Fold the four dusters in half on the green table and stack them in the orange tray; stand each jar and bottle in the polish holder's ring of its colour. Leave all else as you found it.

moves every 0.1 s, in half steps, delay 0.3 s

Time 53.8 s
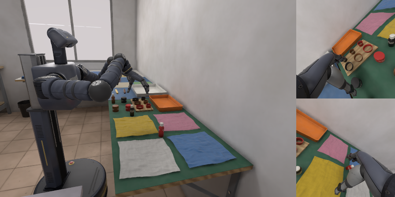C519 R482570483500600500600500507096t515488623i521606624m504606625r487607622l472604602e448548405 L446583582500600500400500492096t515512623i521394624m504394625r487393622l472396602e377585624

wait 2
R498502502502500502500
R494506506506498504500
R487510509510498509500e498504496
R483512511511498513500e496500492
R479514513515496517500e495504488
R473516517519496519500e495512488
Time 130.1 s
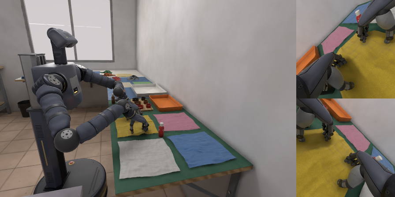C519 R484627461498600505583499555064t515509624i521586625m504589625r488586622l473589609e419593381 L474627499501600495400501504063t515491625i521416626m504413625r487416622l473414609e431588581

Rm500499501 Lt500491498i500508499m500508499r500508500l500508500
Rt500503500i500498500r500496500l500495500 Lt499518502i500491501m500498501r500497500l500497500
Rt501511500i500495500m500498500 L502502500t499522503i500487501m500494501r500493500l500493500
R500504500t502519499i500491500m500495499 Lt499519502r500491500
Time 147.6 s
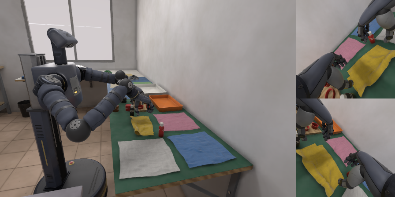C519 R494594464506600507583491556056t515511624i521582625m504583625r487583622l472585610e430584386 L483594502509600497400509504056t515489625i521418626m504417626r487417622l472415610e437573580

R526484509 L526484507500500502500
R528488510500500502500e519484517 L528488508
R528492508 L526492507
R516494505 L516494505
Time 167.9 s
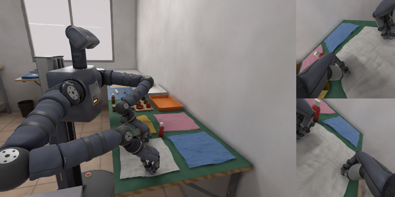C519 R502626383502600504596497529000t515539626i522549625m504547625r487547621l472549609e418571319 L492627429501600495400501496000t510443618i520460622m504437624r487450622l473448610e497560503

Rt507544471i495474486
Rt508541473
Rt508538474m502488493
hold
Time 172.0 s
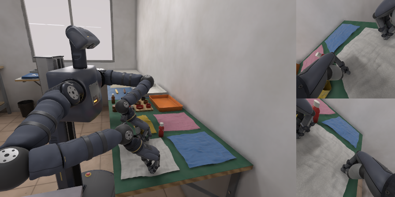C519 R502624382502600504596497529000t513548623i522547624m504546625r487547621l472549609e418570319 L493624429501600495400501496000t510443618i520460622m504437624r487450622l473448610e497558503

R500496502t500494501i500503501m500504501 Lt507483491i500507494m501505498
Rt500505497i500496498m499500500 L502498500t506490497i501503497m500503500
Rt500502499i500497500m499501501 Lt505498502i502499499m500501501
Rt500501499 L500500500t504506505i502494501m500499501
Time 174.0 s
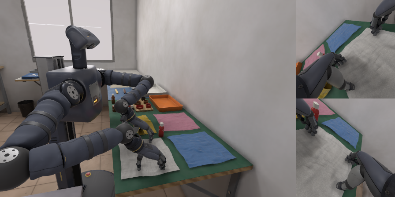C519 R502624383501600505596497529077t515501624i521592625m504593625r488593622l472594607e419570319 L492624429502600496400501493076t515499625i521407625m503407625r487407621l472408608e497559501

hold
L500502500
R500500502
R500502502
hold
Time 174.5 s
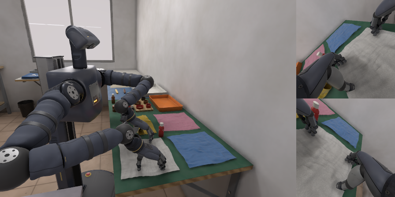C519 R503624383501600505596497529077t515501624i521592625m504593625r488593622l472594607e419570319 L492624429502600496400501493077t515499625i521408626m503407625r487407621l472406607e497559501

L498502502
R500502500
L500502500
L500502500
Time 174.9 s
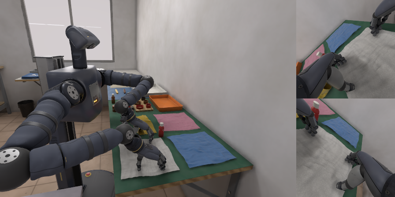C519 R503624383501600505596497529077t515501624i521592625m504593625r488593622l472594607e419571319 L492624429502600496400501493077t515499625i521408626m503407625r487407621l472406607e497559501

R500502500 L500502500
L500502500
R500502500 L500504500
R500504500 L500504500
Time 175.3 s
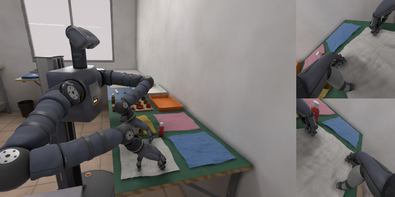C519 R503625383501600505596497529077t515501624i521592625m504593625r488593622l472594607e419571319 L492625429502600496400501493077t515499625i521408626m503407625r487407621l472406607e496560501

R500506500 L500504500
R500506500 L500506500e500512504
R498506500 L500506500e500512504
R498506502 L500506500e500508502
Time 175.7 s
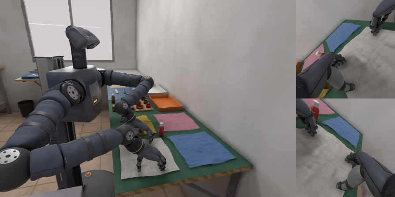C519 R503626383501600505596497529077t515501624i521592625m504593625r488593622l472594607e419571319 L492626429502600496400501493077t515499625i521408626m503407625r487407621l472406607e496560501

hold
R500504500 Lm501500500
Rt501500500
hold
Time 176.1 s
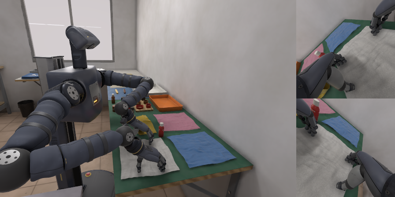C519 R503627383501600505596497529077t514501624i521592625m504593625r488593622l472594607e419572319 L492627429502600496400501493077t515499624i521408626m504407625r487407621l472406607e496562501

Rt501504500i500497500m500497500r500497500l500497501 Lt500497500i500503500m500503500r500503500l500501501
Rt501511501i500494501r500494500l500494502 Lt501485500i500507500m500504500r500506500l500505502
Rt502527499i500486500m500493499r500494500 Lt502468498i499516500m500509500
Rt503540495i500480499m500490499r500495500l500496501 Lt503457493i499521499m500513499r500505500l500505501
Rt502534495i500485498r500496500l501497500 Lt502468494i500516498m500512499r500507500l500507500
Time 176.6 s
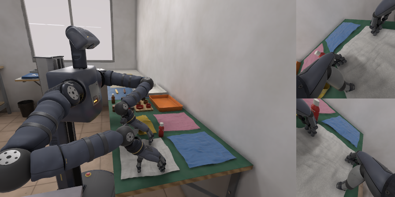C519 R502627383501600505596498529074t515501624i521589625m504591625r488590622l472591608e419572319 L492627429502600496400501493073t515498624i521411626m504409625r487410621l472408608e496562501

Rt500487500i500511500m500503501r500503500l501502499 Lt501485496i500512498m500514499r500514500l500514500
Rt498469502m500507501l501502500 Lt499503501m500512500r500517500l500516500
Rt499472502m500510501 Lt499508503i500502500m500509500l500512500
Rt499479500m500504500 Lt499509503i500500501m500506500r500509500l500508500
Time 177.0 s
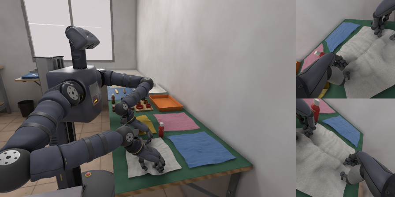C519 R503627383501600505596497529031t516532622i521574625m504581624r488585622l473587609e419572319 L492627429502600496400502493019t517460619i521431624m504422624r487419621l472418609e496562501

Rt500485499m500501500l500502499 Lt499507502r500505500l500505500
R500500500t499486499m500499500 L500500500
Rt499488499 Lt499501501m500503500r500502500l500502500
Rl499503499 Lm500503500r500502500l500502500
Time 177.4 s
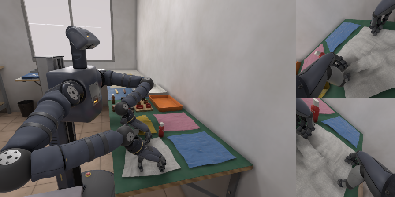C519 R503626383501600505596497529070t515505624i521589625m504590625r488590622l473589609e419572319 L492627429502600496400502493023t516469623i520433625m504429625r487434621l472432609e496562501

Li500501500
Rt500501500l499503499 Lt500499500i500502500m500503500r500502500
Rt500506501 Lt500501500i500501500l501502500
Rt501505501i500498500m500497500r500497500l500499500
Rt500507501i500497500 Lt500505501i501496501m500499500r500497501l500497501
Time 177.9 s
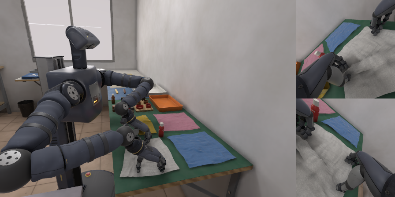C519 R503627383501600505596497529078t515497624i521589625m504590625r488590622l473589609e419572319 L492627429502600496400502493021t515469623i520435625m504431625r487437621l472434609e496562501

Rl499500500 Lt500514501i501488501m500491500r500487501l499486501
Rt500505500 Lt500521501i500481500m500484500r500484501l500481500
Rt500504500 Lt500521501i500482500m500483501r500481499l499481499
Rt500504500 Lt500519500m500486500l501489499
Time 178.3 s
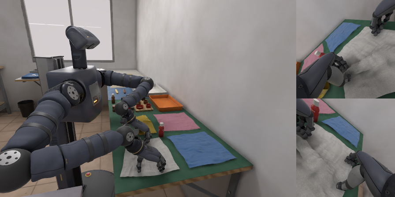C519 R503626383501600505596497529070t515502625i521587625m504587625r488587622l473586610e419572319 L492627429502600496400502493032t515475624i521428626m504427625r487430622l472427611e496562501

Rt500504500i500497500m500498500r500494500l500497499 Lt500516500i500496500m500491500r500492499l501494499
Rt500501500i501500500m500499500r499500500l500499499 Lt500513499m500493499
Rt500506500i500497500m500498500r500495500l500497499
Rt500502500i500501500m500501500r500503500l500505499 Lt500505499m500496500
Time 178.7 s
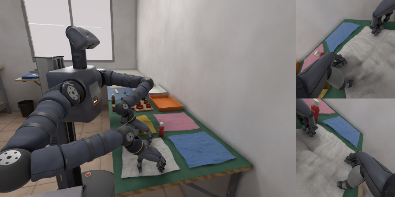C519 R503626383501600505596497529065t515505624i521585625m504586625r488584622l473584610e419572319 L492627429502600496400501493067t515494624i521413625m504411625r487414621l473412609e496562501

Ri500501500l500505500 Lt500488500i500505500m500503500r500504500l500504500
Rt500501500 Lt501473499i500512500m500508500
Lt502459494i500518498m500512499
Rr500501500 Li500516498m500512499r500504500l500503500
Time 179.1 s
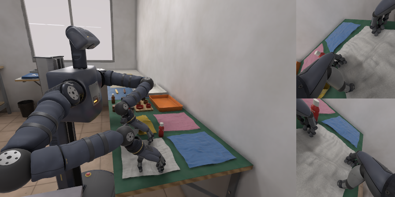C519 R503626383501600505596497529064t515507624i521586625m504586625r488586622l473589609e419572319 L492627429501600496400501493068t515495624i521416625m504409625r487415621l473414609e496562501

Lt501482495i500512498m500512499r500510500l500509500
Lt500499500m500509500r500513500l500512500
Lt499507504i500502501m500507501r500512500l500512500
Rt501501500 Lt499509504i500499501r500508500l500508500
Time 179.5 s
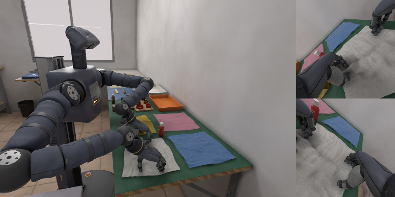C519 R503626383501600505596497529065t515507624i521586625m504586625r487587622l473589609e419572319 L492627429502600496400501493017t517459619i521433624m504422624r487420622l473418609e496562501

Lm500503501r500505500l500506500
Lt500504501r500504500l500504500
Lt500504501l500503500
Rt500502500 Lt500504501i500499501r500502500
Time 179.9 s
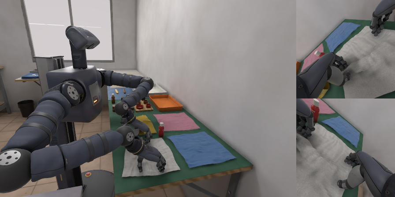C519 R503626383501600505596497529065t515507624i521586625m504586625r487587622l473589609e419572319 L492627429502600496400502493021t516467622i521435624m504428625r487433622l473431609e496562501

R500498500 L500498500
R500494500t501500500i500502500m500502500r500502500l500502500 L500492500t500503501
R502492502t500494500i500506500m500506500r500506500l500505498 L504490502t500505501i500496500m500497500r500496501l500496501
R504492502i500506500 L510490505t500515502i500486501m500488501r500486501l500488501
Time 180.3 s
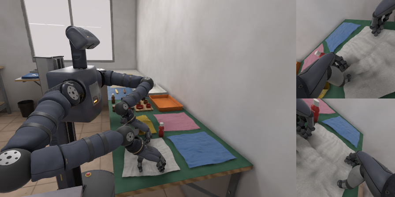C519 R503626383501600505596497529064t515508624i521586625m504586625r487587622l473589609e419572319 L492626429502600496400501493025t515471624i521434625m504430625r487436622l473434609e496562501

R506496504 L514496505t500523500i500477500m500480500r500480501l499478500
R506500504 L514502505t500522500i500479500m500481500r500477500l499479498
R504504502 L510506503i500487499r500483499l501486497
R502506500 L504508502l501493497
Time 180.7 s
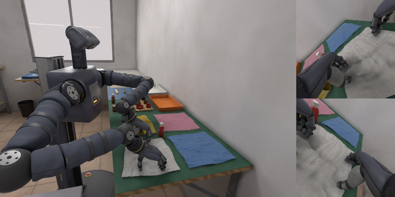C519 R504625383501600505596497529075t515502624i521592625m504592625r487592622l473591608e420572320 L494625429502600496400501493049t515484625i521421626m504420626r487424623l472422611e497561503

R500506500 L500508500
R500506500 L500506500
L500504500
R500504502
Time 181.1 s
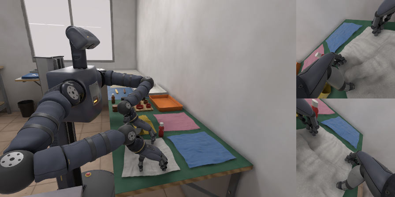C519 R504626383501600505596497529076t515502624i521592625m504592625r487593622l473591608e420573320 L495626430502600496400501493076t515498625i521408625m504408625r487407622l473410609e497562504

hold
L500504502
hold
hold
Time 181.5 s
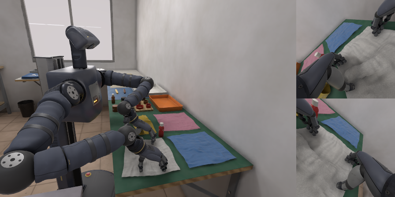C519 R504627383501600505596497529076t514501624i521592625m504592625r487593622l473591608e421574320 L496627430502600496400501493076t515499625i521408625m504408625r487407622l473410609e497562504

Rt501505500i500495500m500495500r500495500l499495501 Lt500496500i500506500m500505500r500505500l499504500
Ll499504500
Rt501506500m500495500r500495500l499496500 Li500506500l499503500
R500502500t501506500i500495500m500495500r500495500 Lt500495500i500506500m500505500r500505500
Rt501506500i500495500m500495500r500495500 Li500506500m500505500r500505500
Rt500507500i500495500m500495500r500495500l499503498 Lt500494500i500506500r500505500l499497498
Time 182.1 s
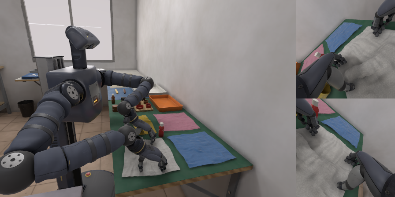C519 R504627383501600505596498529069t514503624i521587625m504587625r487588622l473583611e421574320 L495627430502600496400501493071t515498624i521414625m504410625r487412622l473417611e497562504

Ri500495500m500495500r500495500l499508498 Li500505500m500505500r500505500l499492498
Rt500507500i500495500m500495500r500495500 Lt500494500i500505500m500505500r500505500
Ri500495500m500495500r500495500 Lt500494500i500505500m500505500r500505500
Rt500507501i500495500m500495500r500495500 L500504500t500494500i500505500m500501500r500505500
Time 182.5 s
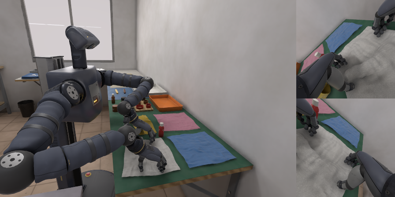C519 R504627383501600505596498529061t515506624i521582625m504582625r488582622l473584611e420574320 L495627430502600496400502493065t515496624i521421625m504412625r487417622l473416611e497562504

Ri500495500m500495500r500495500 Lt500493500i500505500r500505500
Ri500495500m500495500r500495500 Li500505500r500505500
Ri500495500m500495500r500495500 Lt500493500i500504500r500505500
Rt501504500i500495500m500495500r500495500 Li500504500r500505500
